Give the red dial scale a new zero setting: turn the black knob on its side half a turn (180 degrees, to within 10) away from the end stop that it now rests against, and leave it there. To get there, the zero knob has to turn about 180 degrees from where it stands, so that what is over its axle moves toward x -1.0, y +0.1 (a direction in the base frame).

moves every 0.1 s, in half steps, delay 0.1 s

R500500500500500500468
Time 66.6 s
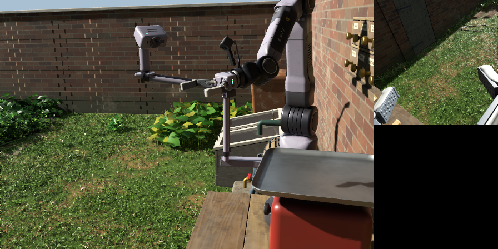C515 R497540468413512452452501587092

R501506503500500496500
R502516505499500488500
R504528509499498481500
R505538512498498474500
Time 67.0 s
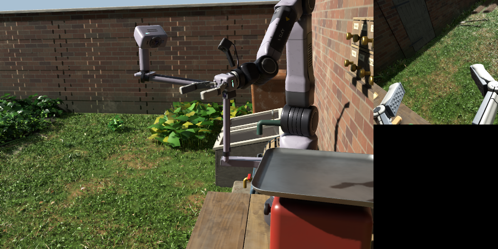C515 R497542469414517452451504587075

R506546515499500468500
R507552517499500463500
R508554518499498461500
R509552516499500461500
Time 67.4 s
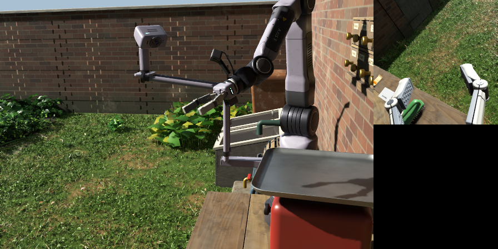C515 R498553472422538451453517587060

R509552516500500462500
R509552516500500462500
R511550517502502462500
R512550516502502462500
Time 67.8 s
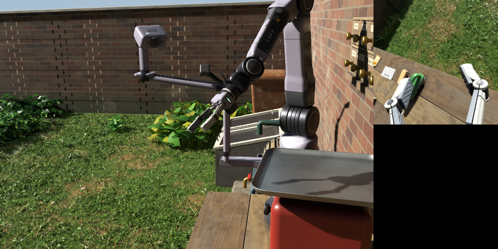C515 R501564476436559450460530587060

R512548516502502462500
R512548516502502462500
R514546517503504461500
R514544517505504462500
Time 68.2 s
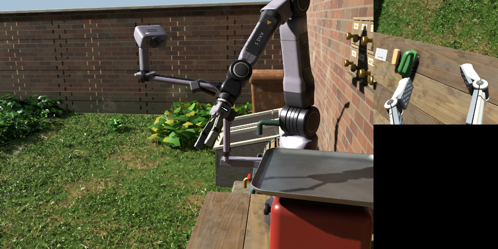C515 R504574479455575452471539588060

R514544517505504462500
R515544515504504463500
R516542516504504463500
R516540516505504462500
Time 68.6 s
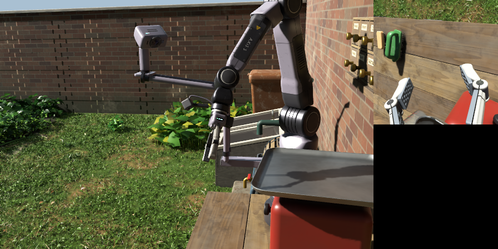C515 R507584483477587456486542590060

R517538514507504463500
R517536514507504463500
R516536516507504463500
R517536514507504463500
